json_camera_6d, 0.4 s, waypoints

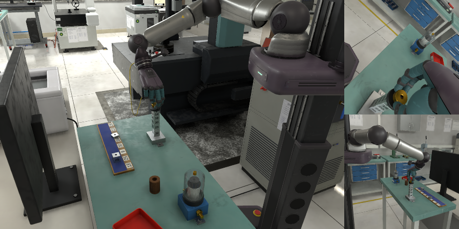R -64 -44 1017, -1 88 48, 50 42 -76, 17, tips 13 33 123, 24 62 125, 6 67 125, -10 40 64, -21 40 57. Base. Camera 1455, 1 -88 -47
{"arm": {"position": [-0.064, -0.044, 1.017], "rotation": [0.868, -0.228, 0.440, 0.496, 0.422, -0.759], "gripper": 0.017, "thumb": [0.013, 0.033, 0.123], "index": [0.024, 0.062, 0.125], "middle": [0.006, 0.067, 0.125], "ring": [-0.010, 0.040, 0.064], "little": [-0.021, 0.040, 0.057]}, "base": [0.000, 0.000, 0.000]}

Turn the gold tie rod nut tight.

{"arm": {"position": [-0.064, -0.045, 1.016], "rotation": [0.943, 0.165, -0.290, -0.333, 0.440, -0.834], "gripper": 0.001, "thumb": [0.021, 0.060, 0.111], "index": [0.022, 0.050, 0.120], "middle": [0.005, 0.048, 0.117], "ring": [-0.010, 0.040, 0.059], "little": [-0.020, 0.041, 0.054]}, "base": [0.000, 0.000, 0.000]}
